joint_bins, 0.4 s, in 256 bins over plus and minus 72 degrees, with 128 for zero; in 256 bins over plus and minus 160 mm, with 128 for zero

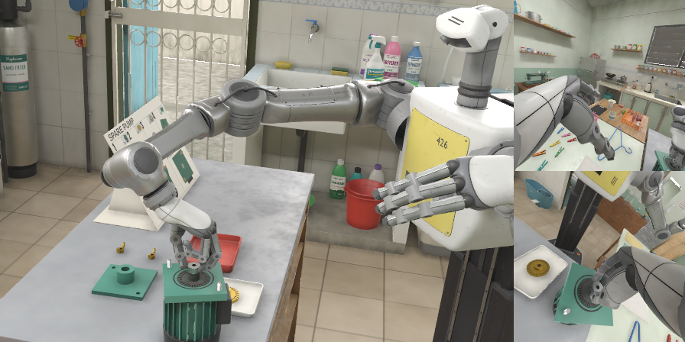R joints 91 22 -97 43 -39 96 57, 630 8 180, 0 0 -100, -91 40 0, 20, tips 15 32 135, 26 68 135, 7 70 135, -11 43 71. L joints 13 63 56 122 -96 90 -125, 434 415 489, 53 -58 -62, -84 -43 -32, 104, tips 9 10 133, 25 -112 135, 7 -113 135, -11 -113 131. Torso joints 734. Base. Camera 855 1054 818, -29 -88 -38, -96 29 6

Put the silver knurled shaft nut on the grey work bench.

135 111 117 107 112 156 67 9 129 139 126 127 126 127 128 123 126 128 129 127 128 128 128 128 128 128 128 255 128 128 128 128 128 128 128 128 128 128 128 128 128 128 128 128
